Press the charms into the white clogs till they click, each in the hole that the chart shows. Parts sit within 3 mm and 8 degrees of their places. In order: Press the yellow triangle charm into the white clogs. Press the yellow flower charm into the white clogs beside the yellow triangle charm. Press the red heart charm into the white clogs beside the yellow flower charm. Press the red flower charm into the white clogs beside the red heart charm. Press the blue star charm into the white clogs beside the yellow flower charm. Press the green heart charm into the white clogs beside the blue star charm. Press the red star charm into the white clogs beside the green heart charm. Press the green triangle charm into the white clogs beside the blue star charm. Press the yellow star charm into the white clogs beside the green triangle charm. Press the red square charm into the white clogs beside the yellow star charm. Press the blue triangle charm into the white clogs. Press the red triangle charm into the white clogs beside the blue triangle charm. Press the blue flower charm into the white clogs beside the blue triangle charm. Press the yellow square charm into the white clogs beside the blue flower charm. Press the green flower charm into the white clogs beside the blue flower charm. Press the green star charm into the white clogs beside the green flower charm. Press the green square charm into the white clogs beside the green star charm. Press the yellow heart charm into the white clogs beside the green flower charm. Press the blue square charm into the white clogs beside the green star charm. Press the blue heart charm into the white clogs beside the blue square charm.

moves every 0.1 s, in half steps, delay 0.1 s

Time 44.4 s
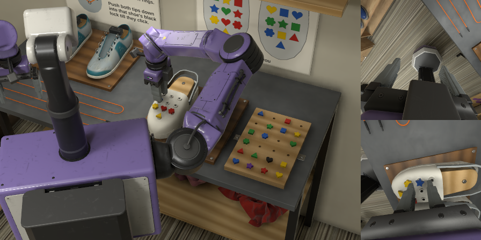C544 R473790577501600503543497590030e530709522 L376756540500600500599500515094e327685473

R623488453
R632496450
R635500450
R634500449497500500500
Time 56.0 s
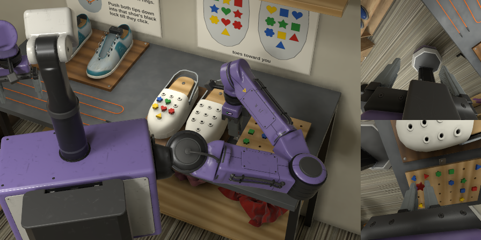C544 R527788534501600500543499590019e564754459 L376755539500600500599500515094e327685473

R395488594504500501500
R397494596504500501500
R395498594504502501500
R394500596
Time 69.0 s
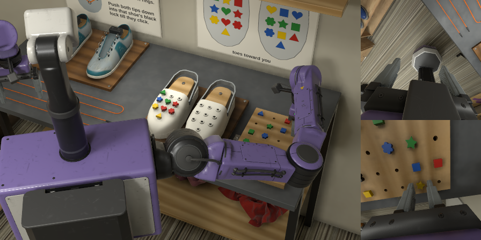C544 R581811551500600500543500590029e564755469 L376755540500600500599500515094e327685473

hold
hold
R500500500500500500471
hold
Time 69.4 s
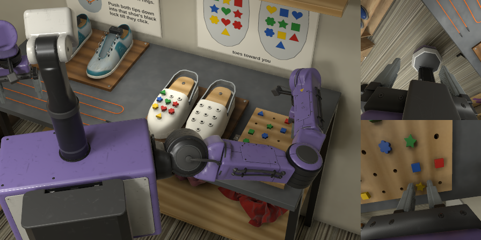C544 R581813551500600500543500590029e564755469 L376755539500600500599500515094e327685473

hold
hold
R500486500
R500462500
R485436505
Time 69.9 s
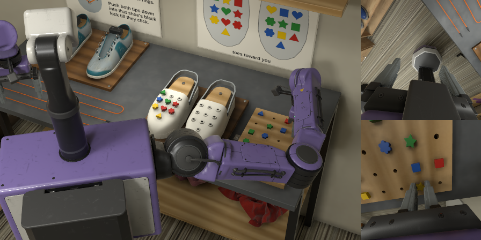C544 R581813551500600500543500590019e564755469 L376755539500600500599500515094e327685473

R454416513
R420414526
R393422535
R377436539
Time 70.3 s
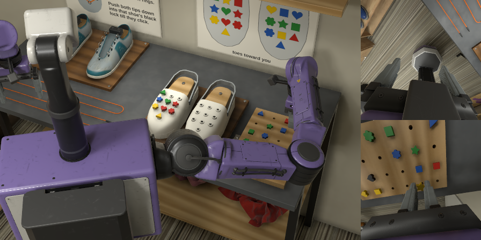C544 R575801552500600500544500590019e565752469 L376755539500600500599500515094e327685473

R370448541
R367456541
R366460543
R363466543
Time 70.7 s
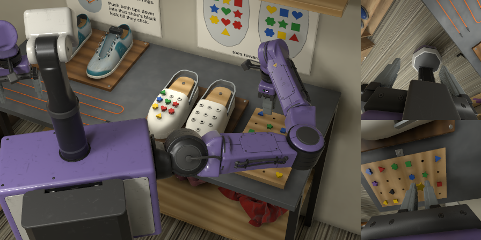C544 R555791559501600499543500590019e565744476 L376755539500600500599500515094e327685473

R361472544e481392571
R360482546
R359490545
R357496546
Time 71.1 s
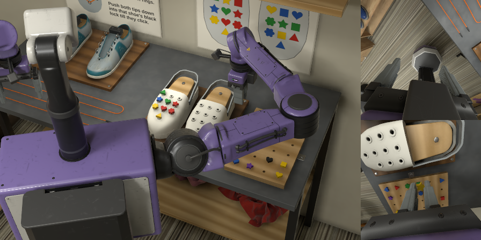C544 R533786565501600499543500590019e562727488 L376755539500600500599500515094e327685473

R357500546
R357500546
R356502545
R359502545
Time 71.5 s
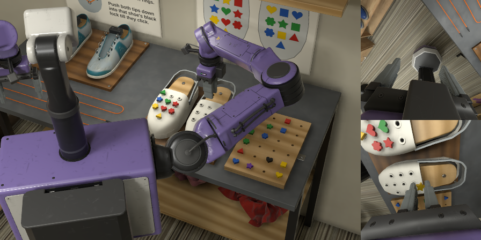C544 R510786572501600499543500590019e552715503 L376755539500600500599500515094e327685473

R364504544
R385510538
R414518529
R449522517
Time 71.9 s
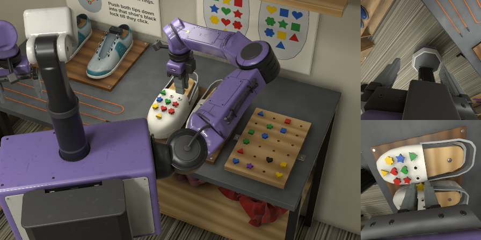C544 R488787579501600499543501590019e539711516 L376755539500600500599500515094e327685473

R477516509
hold
hold
hold
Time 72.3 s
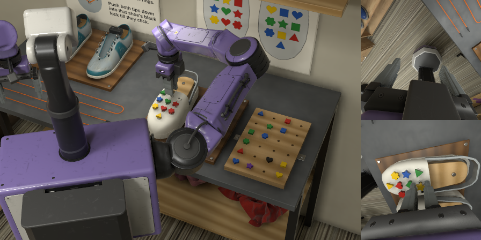C544 R481789581500600499543500590019e534711520 L376755539500600500599500515094e327685473

hold
R500510500
R500522500
R500532500
R500534500
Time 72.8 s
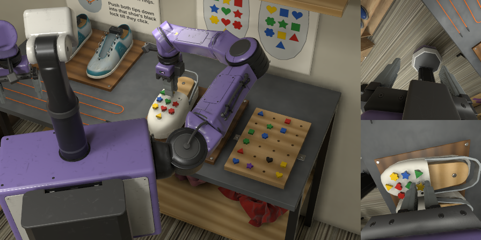C544 R481791581500600500543500590019e534712520 L376755539500600500599500515094e327685473

R500526500
hold
R502506501
R500496500
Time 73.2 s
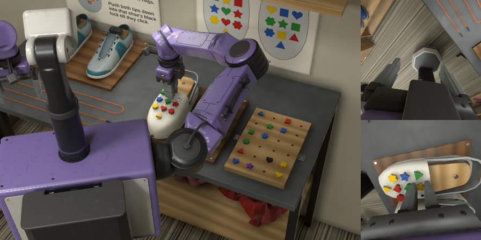C544 R481793581500600501543499590019e534713521 L376755539500600500599500515094e327685473

R500494500
R500492500
hold
hold
hold
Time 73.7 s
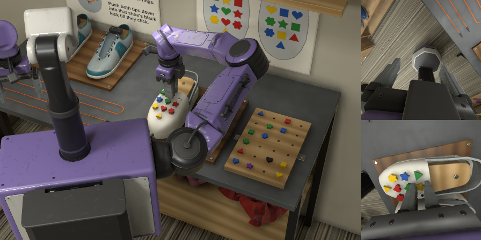C544 R481793581500600499543500590019e534713521 L376755540500600500599500515094e327685473

R500492500500500500510
hold
hold
hold
R507496498
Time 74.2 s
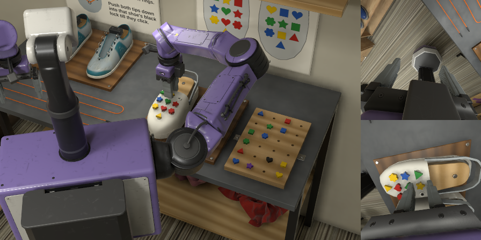C544 R481792581500600500543500590029e534712521 L376755539500600500599500515094e327685473

R518482497
R545472491
R581476485
R613486479
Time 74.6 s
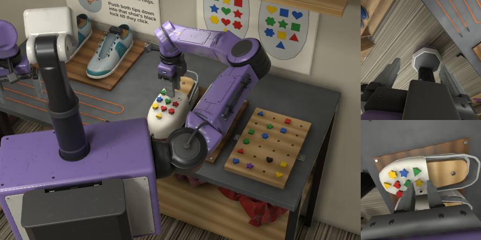C544 R484790581500600500543500590029e536712519 L376756540500600500599500515094e327685473

R632496476
R637500476
R638500474
R636500474
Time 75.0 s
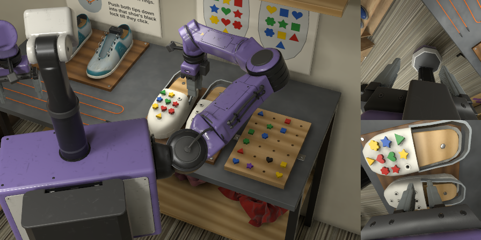C544 R503788578500600500543500590029e547713509 L376755539500600500599500515094e327685473

R637500473
R638502474
R640506475
R637512476
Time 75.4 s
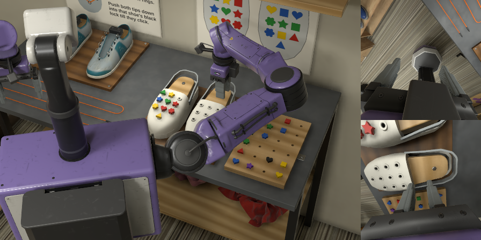C544 R525788574499600500543500590029e557719497 L376755539500600500599500515094e327685473

R636520477
R634530476
R633540477
R632550476
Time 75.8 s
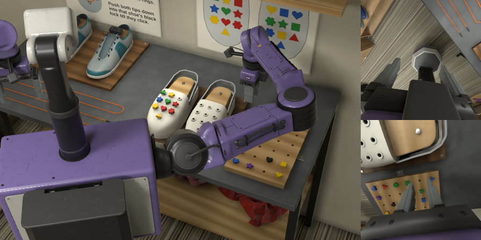C544 R548791570499600500543500590029e562727488 L376755539500600500599500515094e327685473

R626558476
R610568479
R588580484
R559582490
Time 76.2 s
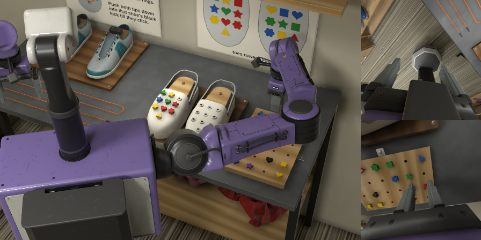C544 R568799567499600500543501590029e564733484 L376755539500600500599500515094e327685473

R531570495
R511548499
hold
R500510500
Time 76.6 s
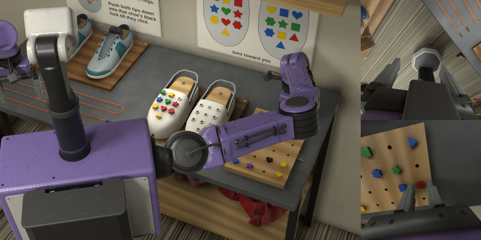C544 R575811566500600499543501590029e563732487 L376755540500600500599500515094e327685473

hold
R500500500
hold
R500500500500500500471
hold
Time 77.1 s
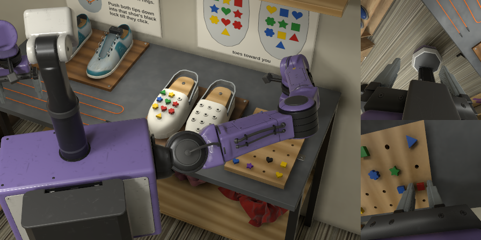C544 R575813566500600499543500590029e563731487 L376755539500600500599500515094e327685473

hold
hold
R500494500
R500476500
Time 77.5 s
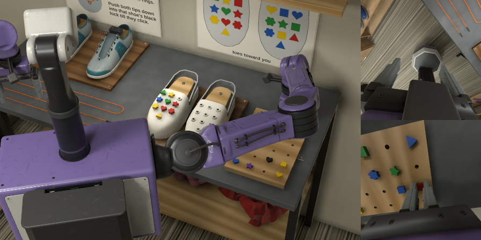C544 R575813566500600499543500590016e563731487 L376755539500600500599500515094e327685473

R494450500
R473424503
R445408508
R413410512500500500500
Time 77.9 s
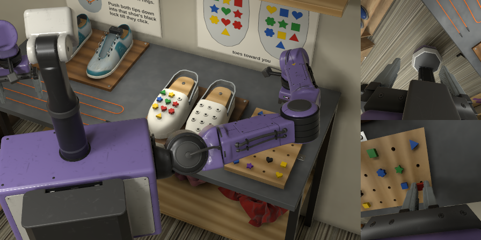C544 R574805566500600500543500590016e564733485 L376755539500600500599500515094e327685473

R389420515
R374434518
R367444520
R364454520
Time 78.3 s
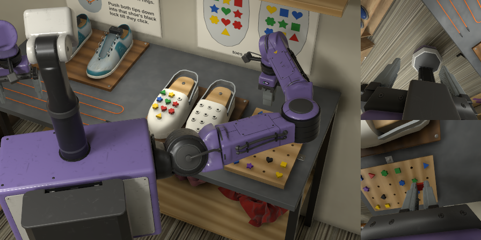C544 R556792569501600500543500590016e564731485 L376755539500600500599500515094e327685473

R361466520
R358478520
R355488521
R355496521
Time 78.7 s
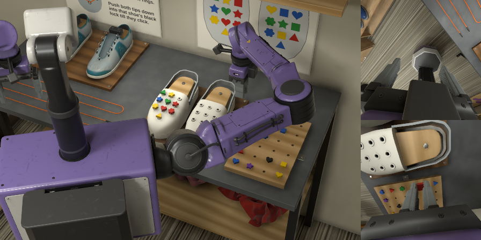C544 R534786571501600500543500590016e560722491 L376755539500600500599500515094e327685473

R354500519
R355500521
R355502521
R358504520e439480571
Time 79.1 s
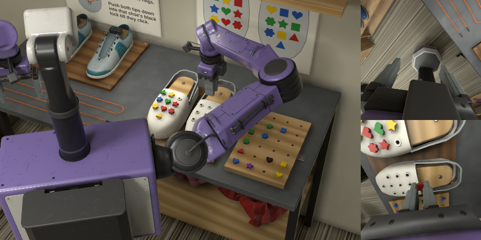C544 R511786574501600499543500590016e553714502 L376755539500600500599500515094e327685473

R368508518
R398516515
R431522509
R464520506
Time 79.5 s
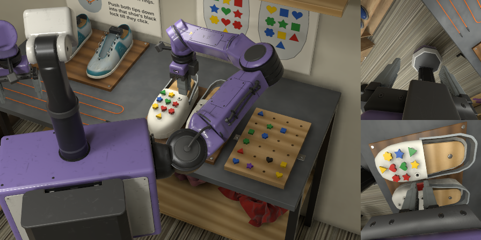C544 R491787577501600500543500590016e542711513 L376756540500600500599500515094e327685473

hold
hold
hold
hold
R500512500
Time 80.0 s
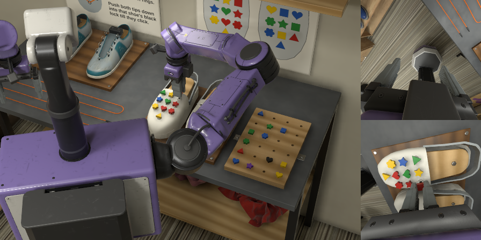C544 R488789577500600500543500590016e540712516 L376755539500600500599500515094e327685473

R500524500
R500534500
R500534500
R500526500
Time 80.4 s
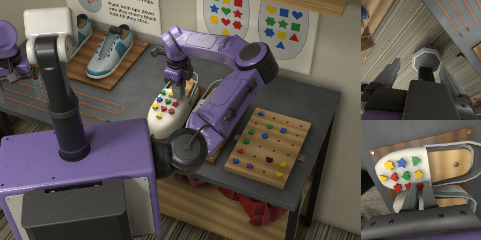C544 R488793578500600500543500590016e540713516 L376755539500600500599500515094e327685473

hold
R500508500
R501496498
R501494498
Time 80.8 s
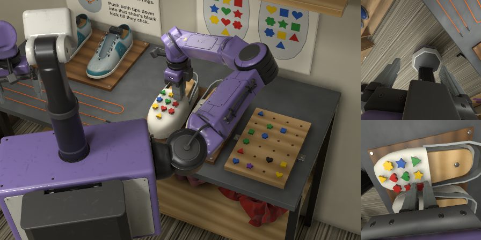C544 R488793578500600500543500590016e539713517 L376755539500600500599500515094e327685473

hold
hold
hold
hold
hold
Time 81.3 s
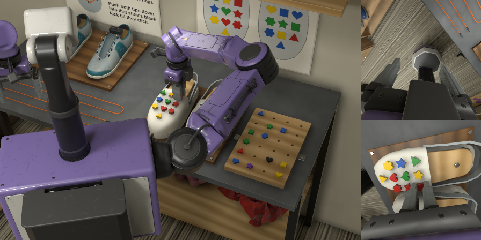C544 R488793578500600500543500590016e540713516 L376755540500600500599500515094e327685473

R500494500500500500514
hold
hold
hold
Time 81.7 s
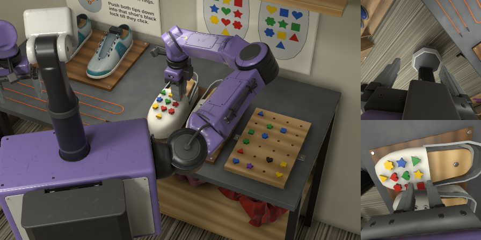C544 R488792577500600500543500590030e540713516 L376755539500600500599500515094e327685473

R506494500
R517478499
R545470497500506500500
R580474495500518500500
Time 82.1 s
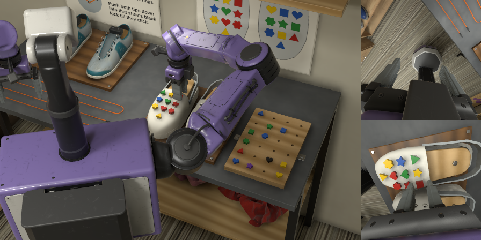C544 R489790578500600500543500590030e540713516 L376756540500600500599500515094e327685473

R613488492500534500500
R631496492500552500500
R638500493500564500500
R638500493498572499500
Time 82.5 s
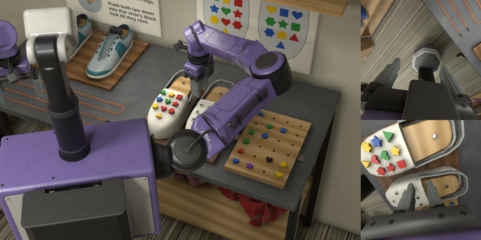C544 R506788577499600500560500580030e548714508 L376755539500600500599500515094e327685473

R638500493498574499500
R638500493500574497500
R638508493500574497500
R636518493500574497500
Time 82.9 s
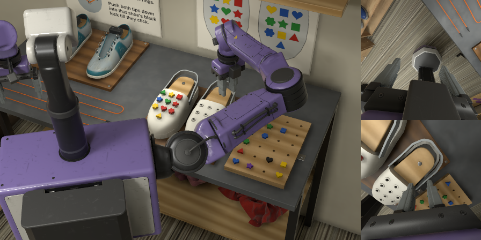C544 R529788576499600500587501549030e556719499 L376755539500600500599500515094e327685473

R626542492498568499500
R607570495498556499500
R580596495498540499500
R552608498
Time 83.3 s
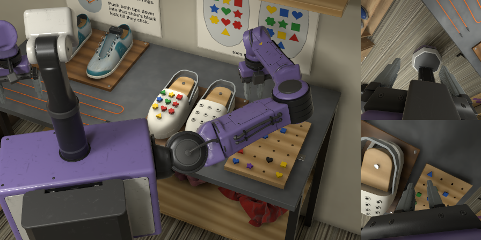C544 R549795575499600500599501514030e560724494 L376755539500600500599500515094e327685473

R530598499501510498500
R513578500
R504550501
R500526500
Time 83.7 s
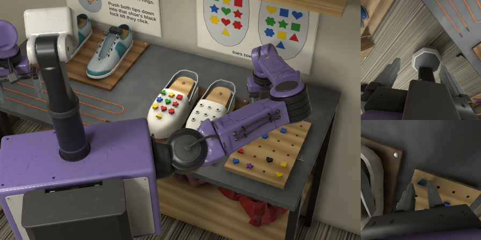C544 R554811575500600500600500507030e559727496 L376755540500600500599500515094e327685473

hold
hold
hold
R500500500500500500470
hold
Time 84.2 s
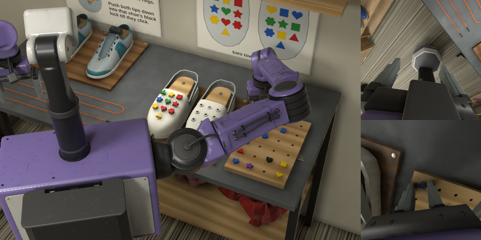C544 R554813575500600500600500507030e559728497 L376755539500600500599500515094e327685473

hold
hold
R500496500
R500474500
R496446499
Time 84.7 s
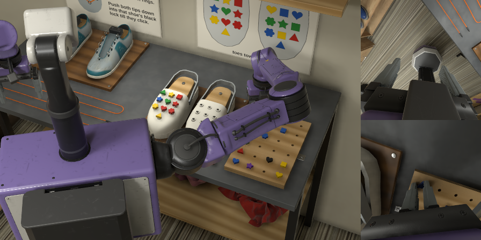C544 R554813575500600500600500507016e559728497 L376755539500600500599500515094e327685473

R484412491
R464390480
R439386466
R417398455
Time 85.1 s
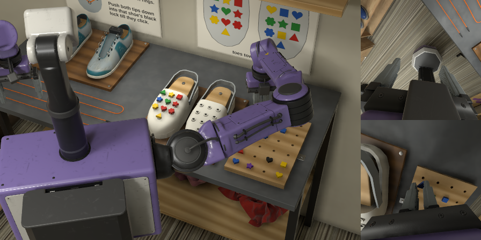C544 R552801574500600501600500507016e560727493 L376755540500600500599500515094e327685473

R396426442
R383452436
R373476430
R370490427
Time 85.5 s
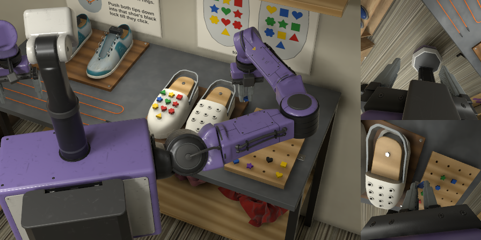C544 R537787566500600501600500507016e563730486 L376755539500600500599500515094e327685473

R368498426
R370502427
R376512430
R388524437
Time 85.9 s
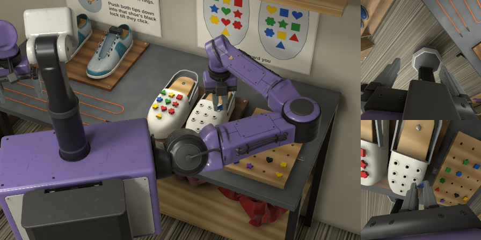C544 R517786554500600501600499507016e564731485 L376755539500600500599500515094e327685473

R420538455
R454546474
R481538489
hold
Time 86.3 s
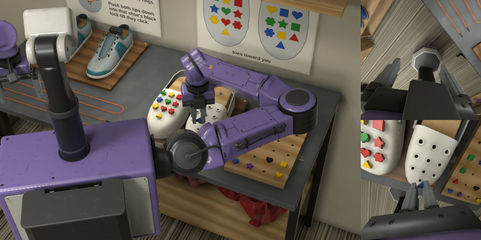C544 R502791546501600500600499507016e562727488 L376755539500600500599500515094e327685473

R498508499
hold
hold
hold
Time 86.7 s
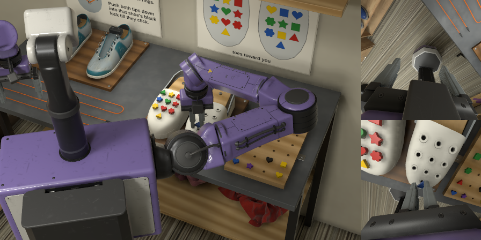C544 R501794545500600500600500507016e562727488 L376755539500600500599500515094e327685473

R500512500
R500522500
R500532500
R500532500
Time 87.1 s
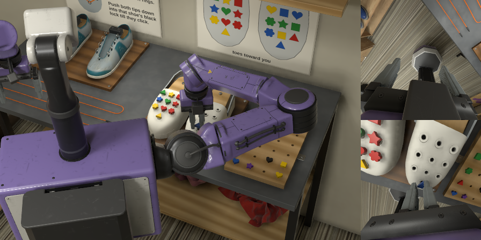C544 R501795545500600500600500507016e562727489 L376755539500600500599500515094e327685473

R500528500
hold
R500508500
R500496500
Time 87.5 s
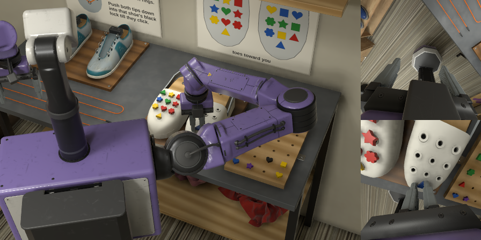C544 R501797545500600501600500507016e562727489 L376755539500600500599500515094e327685473

R500494500
hold
hold
hold
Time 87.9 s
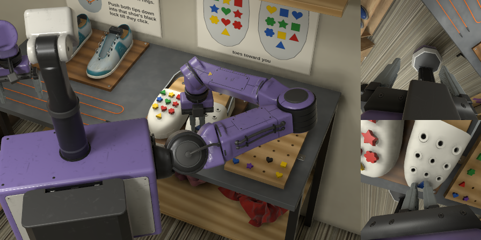C544 R501797545499600500600501507016e562727489 L376756540500600500599500515094e327685473

hold
R498494499500500500513
hold
hold
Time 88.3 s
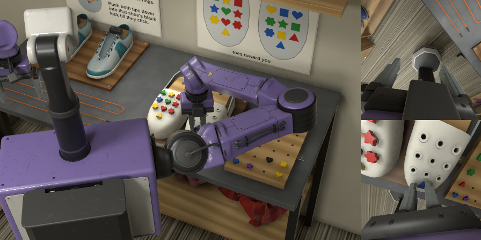C544 R501797545500600500600500507029e562727489 L376755540500600500599500515094e327685473

hold
R502498501
R500480500
R507460498
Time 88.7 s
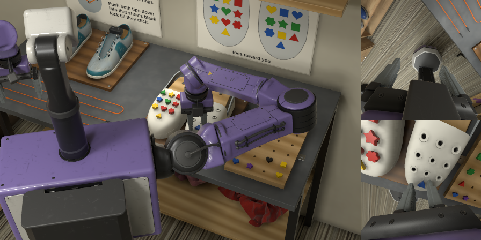C544 R501796545500600500600500507029e562727489 L376755539500600500599500515094e327685473

R533450486
R566454475
R597470464
R610490458e506624395
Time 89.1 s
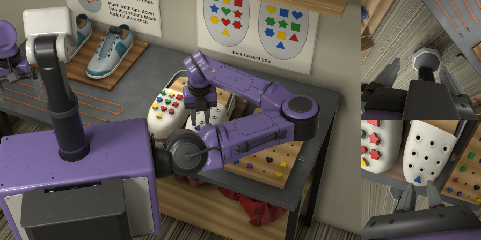C544 R505790544500600500600500508029e564733483 L376756540500600500599500515094e327685473

R614514456
R612536456
R595564463498500496500
R576588470
